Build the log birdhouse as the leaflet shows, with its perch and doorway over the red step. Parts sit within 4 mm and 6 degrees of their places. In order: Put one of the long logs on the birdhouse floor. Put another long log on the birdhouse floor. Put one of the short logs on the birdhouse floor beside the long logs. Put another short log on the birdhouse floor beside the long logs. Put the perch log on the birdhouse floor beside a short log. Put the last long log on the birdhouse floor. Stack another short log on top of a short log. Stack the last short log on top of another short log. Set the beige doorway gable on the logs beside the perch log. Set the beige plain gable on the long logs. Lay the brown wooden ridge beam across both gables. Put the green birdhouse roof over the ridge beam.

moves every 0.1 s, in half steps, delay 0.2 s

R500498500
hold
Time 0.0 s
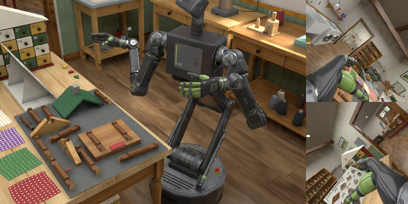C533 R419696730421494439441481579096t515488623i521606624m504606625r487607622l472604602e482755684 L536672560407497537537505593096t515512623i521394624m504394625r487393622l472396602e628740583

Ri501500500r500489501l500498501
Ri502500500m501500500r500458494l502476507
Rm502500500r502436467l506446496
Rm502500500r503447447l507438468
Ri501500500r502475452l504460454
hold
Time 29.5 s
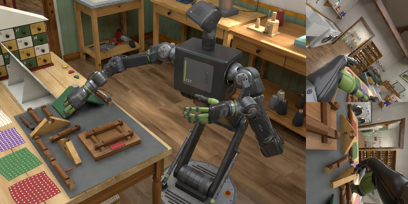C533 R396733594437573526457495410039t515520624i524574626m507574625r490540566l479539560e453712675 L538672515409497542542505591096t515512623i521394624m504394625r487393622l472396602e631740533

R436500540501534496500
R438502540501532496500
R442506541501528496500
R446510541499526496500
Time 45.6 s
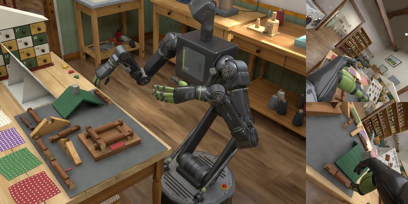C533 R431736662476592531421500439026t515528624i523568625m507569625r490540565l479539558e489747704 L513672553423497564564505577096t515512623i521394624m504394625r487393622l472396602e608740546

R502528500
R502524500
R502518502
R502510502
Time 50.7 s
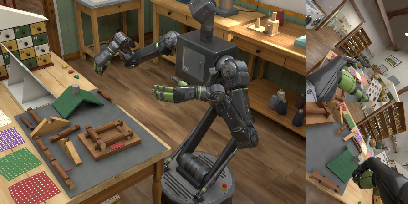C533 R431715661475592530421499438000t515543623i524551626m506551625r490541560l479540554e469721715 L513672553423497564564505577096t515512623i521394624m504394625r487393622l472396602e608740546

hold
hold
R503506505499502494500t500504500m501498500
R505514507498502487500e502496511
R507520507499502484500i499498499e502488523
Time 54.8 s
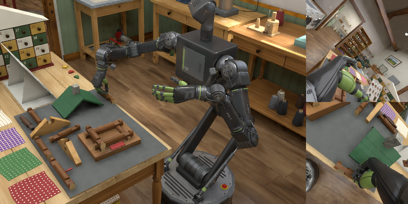C533 R435749665532591527430542442000t516543624i524552625m506550625r490541561l478540555e473714730 L513672553423497564564505577096t515512623i521394624m504394625r487393622l472396602e608740546

R491496492
R491496492
R492498490
R494500491
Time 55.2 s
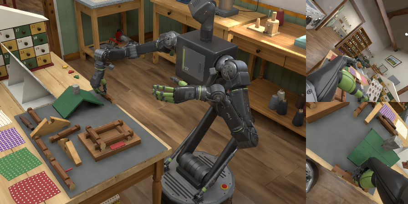C533 R432749663532591527430542442000t516543624i524552625m506550625r490541561l478540555e471715727 L513672553423497564564505577096t515512623i521394624m504394625r487393622l472396602e608740546

R491502492
R493502493
R497496495
R500490500
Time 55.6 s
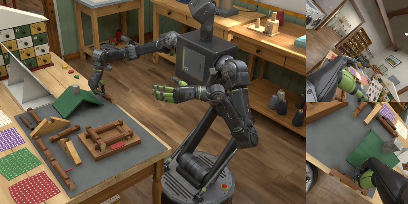C533 R430749661532591527430542442000t516543624i524552625m506550625r490541561l478540555e470716724 L513672553423497564564505577096t515512623i521394624m504394625r487393622l472396602e608740546

R502484500
R502478500
R502470500
R502464500
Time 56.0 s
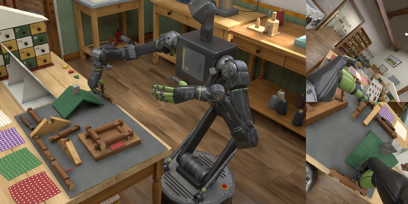C533 R430747661532591527430542442000t516543624i524552625m506550625r490541561l478540555e469715724 L513672553423497564564505577096t515512623i521394624m504394625r487393622l472396602e608740546

R502464500t500503499
R502472500
R502484500
hold
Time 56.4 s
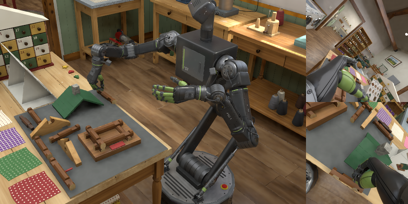C533 R430740661532591527430542442000t515543624i524552625m506550625r490541561l478540555e468713723 L513672553423497564564505577096t515512623i521394624m504394625r487393622l472396602e608740546

hold
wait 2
R523508518
R545520534
R544530536t501503499
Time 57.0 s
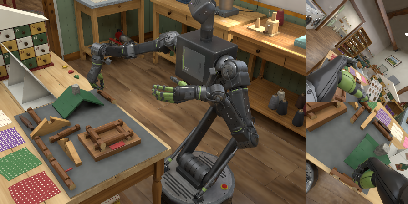C533 R432741663532591527430542442000t515543624i524552625m506550625r490541561l478540555e469713725 L513673553423497564564504577096t515512623i521394624m504394625r487393622l472396602e608740546

R534538528500502502500
R518536515
R506530503
R497522495
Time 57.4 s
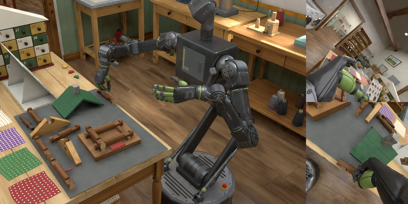C533 R439748669532591527429541442000t516543624i524552625m506550625r490541561l478540555e475712735 L513672553423497564564505577096t515512623i521394624m504394625r487393622l472396602e608740546

R493516493
R493506493
R491500492i500499500
R489498492
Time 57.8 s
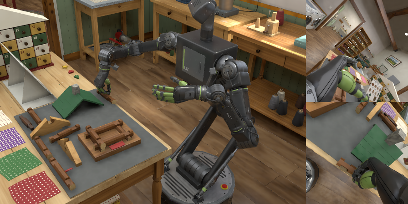C533 R438751668532591527429541442000t515541624i523550624m506547624r490541561l478540555e475713734 L513672553423497564564505577096t515512623i521394624m504394625r487393622l472396602e608740546

R490498490
R490500490
R491500492
R491500492t501505498
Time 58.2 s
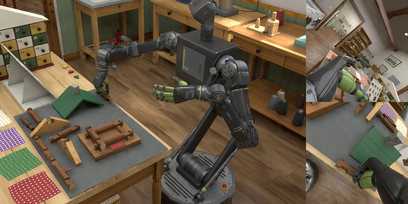C533 R436750666532591527429541442000t515541624i523548624m506548624r490541561l478540555e474714731 L513672553423497564564505577096t515512623i521394624m504394625r487393622l472396602e608740546

R490500490i501502501
R490500490t501504498
R490500490
R490502490t501504498
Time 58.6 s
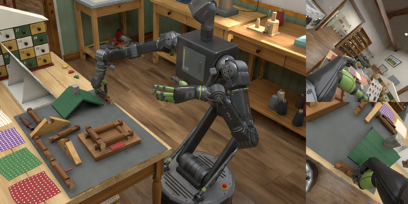C533 R433750664532591527429541443000t515540624i523547624m506549625r490541561l478540555e472715728 L513672553423497564564505577096t515512623i521394624m504394625r487393622l472396602e608740546

R490502490i501504501
R492504490t500505498
R491506492
R491508492t500504499i502504502
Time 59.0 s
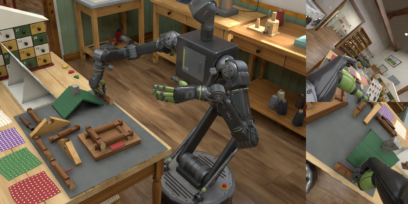C533 R431749662532591527429541442000t514540623i523547624m506549624r490541561l478540555e471716725 L513672553423497564564505577096t515512623i521394624m504394625r487393622l472396602e608740546

R493510493i502504502
R497504495
R500496500
R502490500
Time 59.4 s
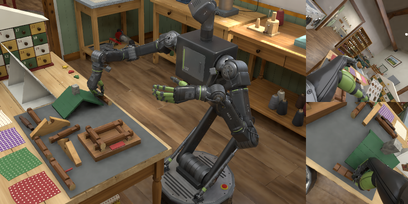C533 R429750660532591527429541443000t514540624i523547624m506549624r490541561l478540555e470717723 L513672553423497564564505577096t515512623i521394624m504394625r487393622l472396602e608740546

R504480503
R508462503i500501500
R509448506
R507448505i499499499
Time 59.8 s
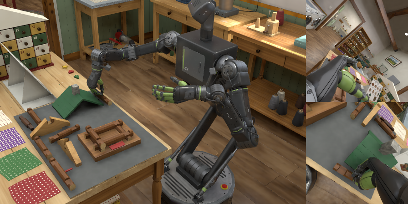C533 R429746661532591527429542443000t515541623i525551626m506550625r490541561l478540555e469715723 L513672553423497564564505577096t515512623i521394624m504394625r487393622l472396602e608740546

R506458503e490478500
R504474501e493482503
hold
hold
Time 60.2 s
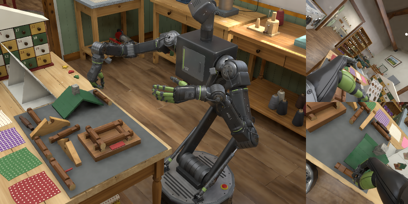C533 R430737661531591527429541443000t515542623i524551625m506550625r490541561l478540555e467711723 L513672553423497564564505577096t515512623i521394624m504394625r487393622l472396602e608739546

Ri499499500
hold
R504498499501498506500t499497500i500503501m501504500r500500501l500500501
R504498499502498513500t499487501i502512501m501513501r500499503l501499502
R506498499501498516500t499481501i501516501m500517501r500498504l500499504
R507500497501496518500i500516500m500516500l501499503
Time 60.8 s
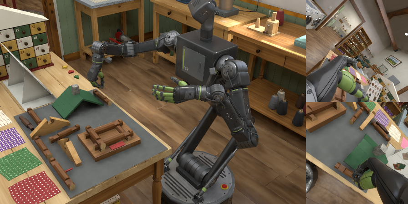C533 R430737661529592528429540442000t515540623i524552625m506551625r490541561l478540555e468711724 L513672553423497564564505577096t515512623i521394624m504394625r487393622l472396602e608740546

R509500495502496523500i499509499m500509500r500500502l500500502
R509502497503496527500r500501501l500500501
R509502497503496529500t501500500l500500501
R509504497501496527500
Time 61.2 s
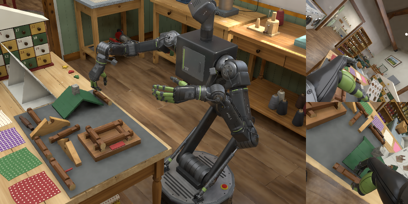C533 R431738661513595529425529441031t514523624i524569625m506569625r490540565l479539559e470711728 L513672553423497564564505577096t515512623i521394624m504394625r487393622l472396602e608740546

R509504495502496525500
R509506495500496524500
R507508497500496522500t500501500
R506510499501496518500
